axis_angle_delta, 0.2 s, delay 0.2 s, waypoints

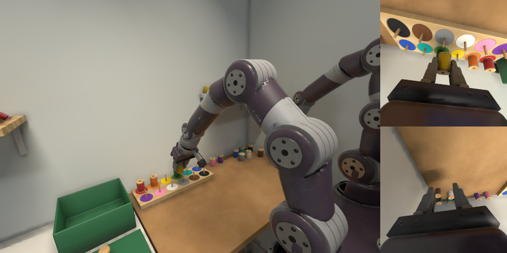R 361 -259 935, 35 0 -94, -1 100 -1, 44. L 547 197 896, 55 0 -83, 1 100 0, 31. Base. Camera -58 519 1246, 81 -52 -25, -55 -83 -7

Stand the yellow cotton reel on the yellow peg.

right position: 0.0 0.0 0.0; rotation: -0.79 0.03 0.61 0.2
left position: 3.7 4.4 -0.7; rotation: 0.52 -0.42 0.74 0.9; gripper: 2.8
base: 0.0 0.0 0.0
